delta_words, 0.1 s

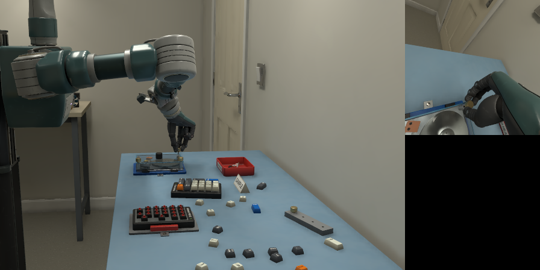R -78 333 1442, 0 100 0, 54 0 84, 8, tips 16 35 124, 24 57 125, 7 58 126, -10 43 56, -22 42 51. Base. Camera 1246, 0 20 98, 100 -1 0

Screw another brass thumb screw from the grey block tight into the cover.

R down 6 away 1 tipaway 0 close 8t501512496i499494498m500494497r500499500l501499501 B500500500
